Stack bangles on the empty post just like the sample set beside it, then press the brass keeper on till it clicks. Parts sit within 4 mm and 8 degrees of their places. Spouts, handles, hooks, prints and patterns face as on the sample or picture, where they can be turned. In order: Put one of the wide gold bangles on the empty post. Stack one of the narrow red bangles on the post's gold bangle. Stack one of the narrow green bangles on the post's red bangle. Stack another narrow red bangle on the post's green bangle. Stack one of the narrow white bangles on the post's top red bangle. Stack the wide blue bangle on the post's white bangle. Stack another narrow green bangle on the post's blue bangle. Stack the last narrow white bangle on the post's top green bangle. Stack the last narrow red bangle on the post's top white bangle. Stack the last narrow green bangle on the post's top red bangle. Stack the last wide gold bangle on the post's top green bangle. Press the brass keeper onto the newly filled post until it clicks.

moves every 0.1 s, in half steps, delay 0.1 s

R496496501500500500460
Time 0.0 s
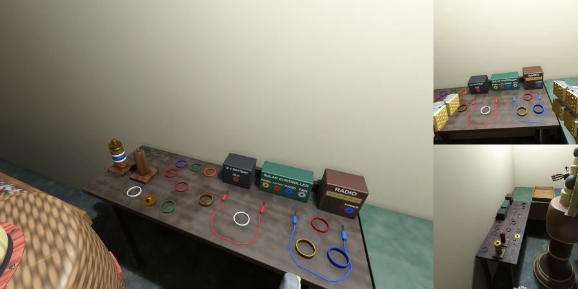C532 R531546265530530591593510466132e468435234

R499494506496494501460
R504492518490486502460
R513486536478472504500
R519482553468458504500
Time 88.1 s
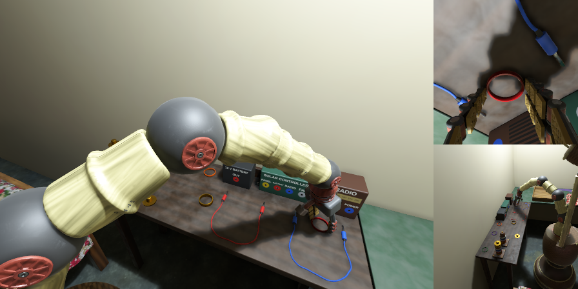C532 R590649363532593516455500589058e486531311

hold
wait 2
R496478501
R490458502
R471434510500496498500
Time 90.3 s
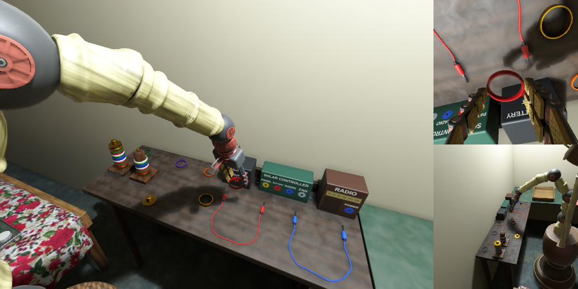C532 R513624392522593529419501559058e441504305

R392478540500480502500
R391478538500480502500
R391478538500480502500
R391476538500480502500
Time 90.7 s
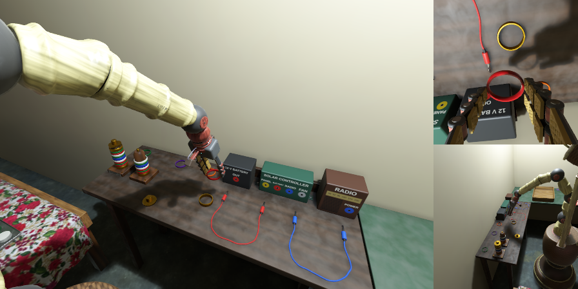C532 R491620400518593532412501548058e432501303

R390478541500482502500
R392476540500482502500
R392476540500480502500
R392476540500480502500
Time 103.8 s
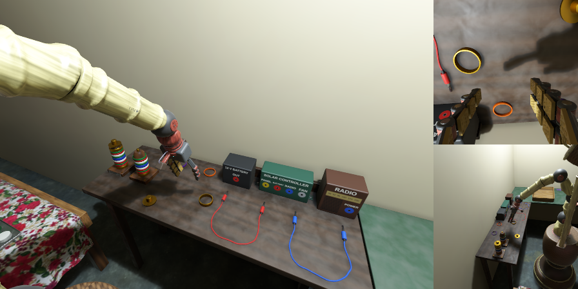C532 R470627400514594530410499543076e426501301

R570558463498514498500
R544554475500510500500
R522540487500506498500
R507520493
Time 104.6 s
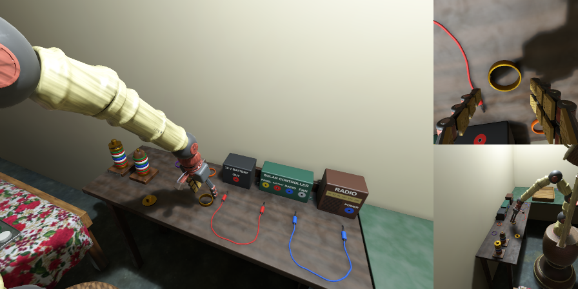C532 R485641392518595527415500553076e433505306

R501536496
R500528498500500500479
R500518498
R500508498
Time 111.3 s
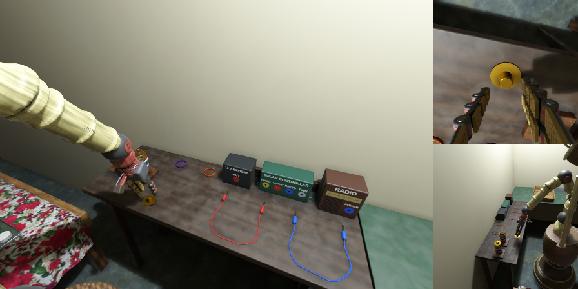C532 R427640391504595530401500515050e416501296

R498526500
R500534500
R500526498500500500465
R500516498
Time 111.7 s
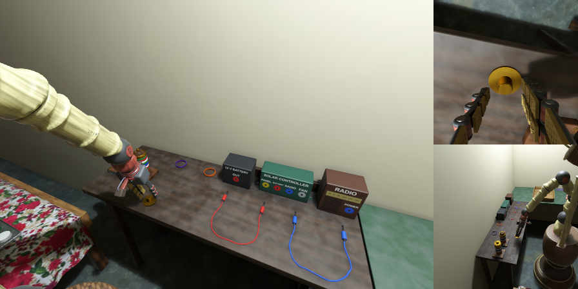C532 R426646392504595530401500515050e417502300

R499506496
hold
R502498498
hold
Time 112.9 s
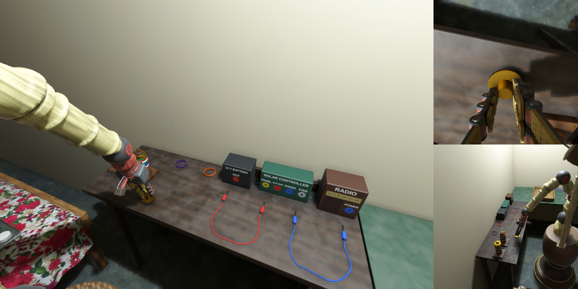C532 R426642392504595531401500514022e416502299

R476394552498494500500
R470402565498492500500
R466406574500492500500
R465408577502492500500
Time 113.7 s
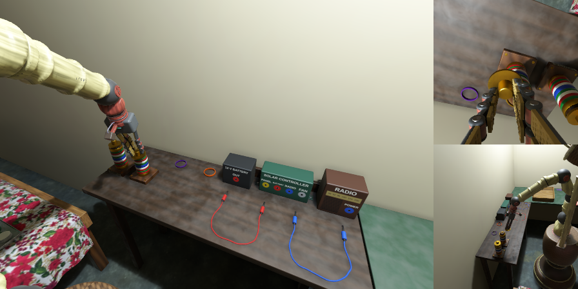C532 R414606419501595530400500504022e414498301

R472490561502492500500
R479502539
R491502516
hold
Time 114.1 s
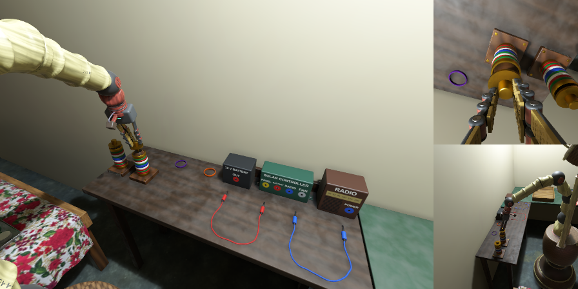C532 R409605431500595530400500500022e413501312

hold
hold
hold
R500506498500498500500
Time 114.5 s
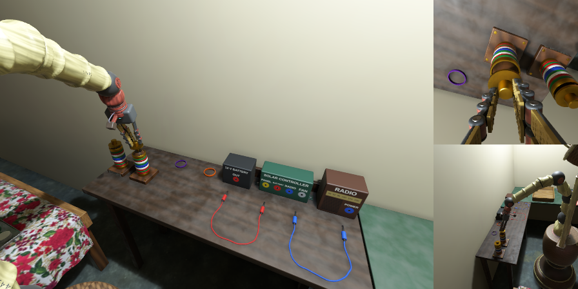C532 R409605431500595531400500500022e413501312

R500514498
R500518498
R502514498
R501514496
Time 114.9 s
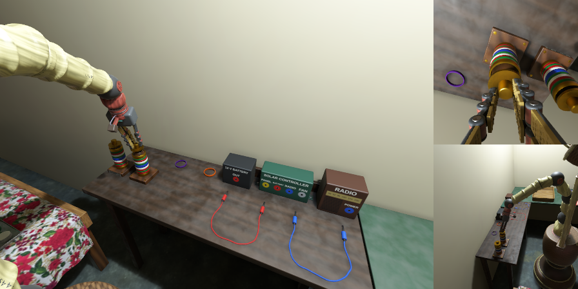C532 R409608432500595531400500499022e413501313

R501514496
R499518496
R500520498
R499526496
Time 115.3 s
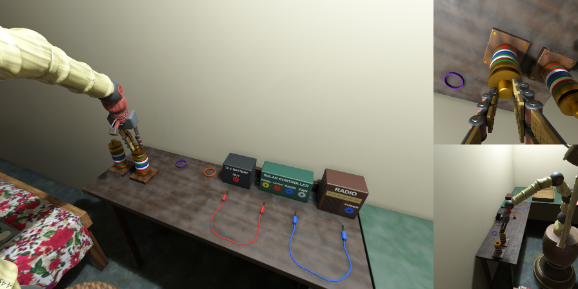C532 R409611432500595531400500499022e413502314

R499534496
R499542496
R500546498
R500548498
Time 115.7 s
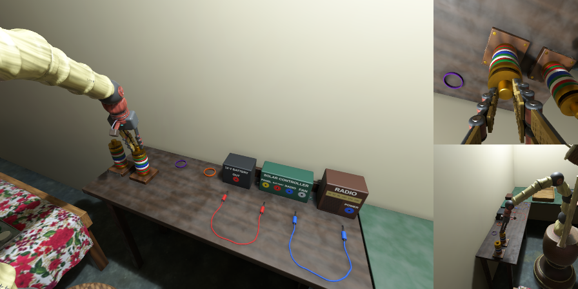C532 R409612432499595532400500499022e413502315

hold
hold
R499530496
R499512496
R499502496
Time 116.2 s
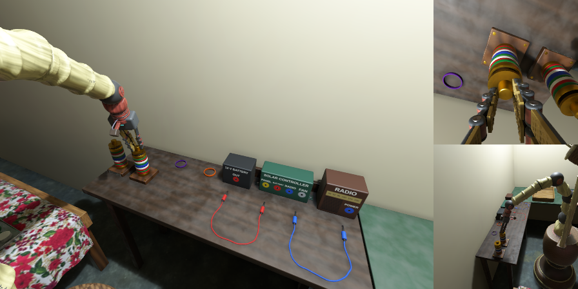C532 R409612432499595532400499499022e413503316

R499494496
R499492496
hold
hold
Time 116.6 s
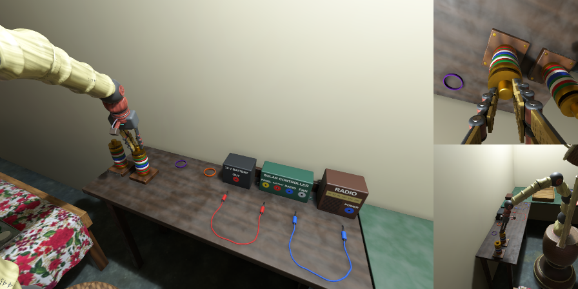C532 R409612432499595530400499499022e413502315

R499492496502500500522
hold
hold
hold
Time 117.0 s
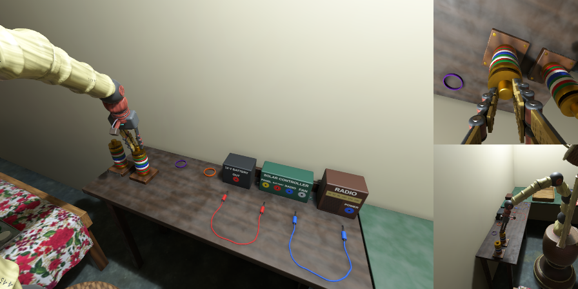C532 R409612432499595530400499499022e413502315

hold
hold
hold
hold
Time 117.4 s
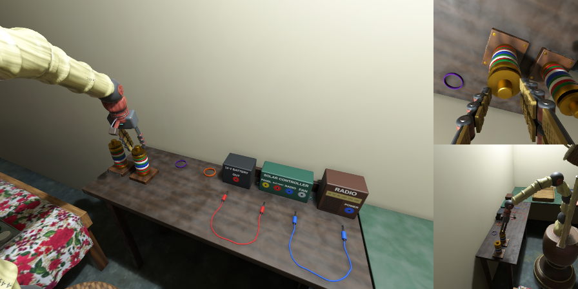C532 R409611432499595531400500499044e413502314

R501488496500500500532
R499470496
R500442490
R500416480
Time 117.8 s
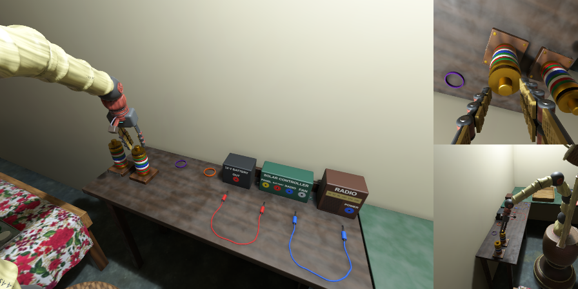C532 R409608431499595531400500499044e413502313

R501404465
R501410453
R500436451
R500460459
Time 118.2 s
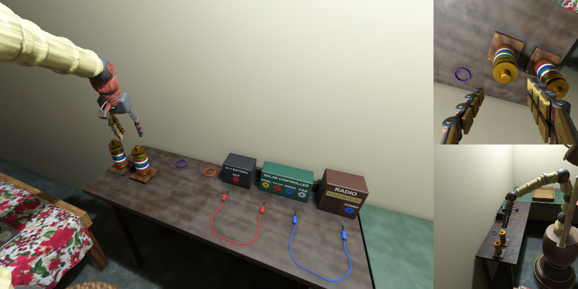C532 R409591424499595531400500499072e413497303

R499480474
R500490488
hold
hold
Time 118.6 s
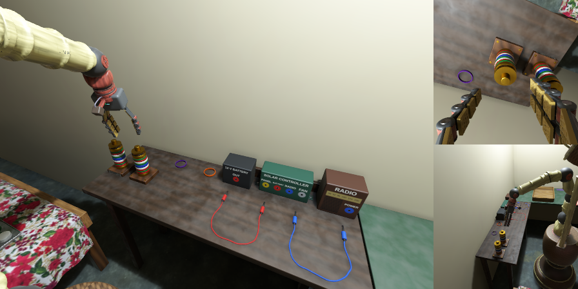C532 R409587420499595531400500499076e413496297

hold
hold
hold
hold
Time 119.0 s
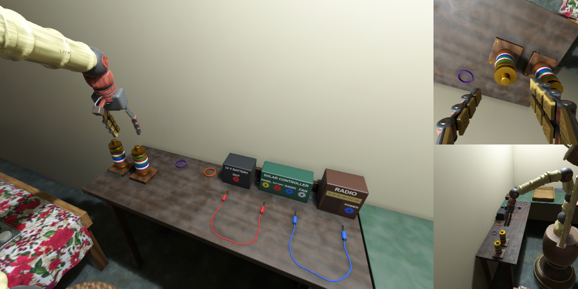C532 R409587420499595531400500499076e413496297

hold
hold
hold
hold
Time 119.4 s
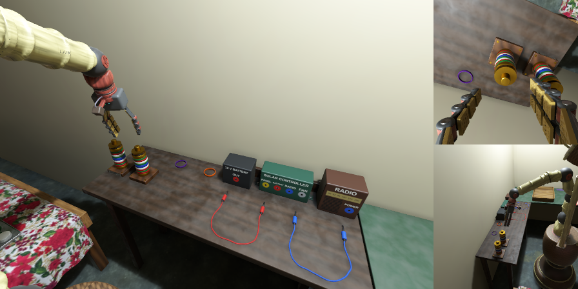C532 R409587420499595531400500499076e413496297

done
